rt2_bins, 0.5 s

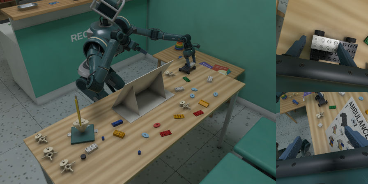R 339 -190 340, 43 64 -64, 83 -56 -1, 110. L 652 256 51, 35 -14 -93, -37 -93 0, 78. Base. Camera 743 -1487 1006, -24 77 -59, 95 30 0

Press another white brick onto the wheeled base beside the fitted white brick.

0 128 128 128 128 128 128 0 127 126 148 129 126 123 73 128 128 128
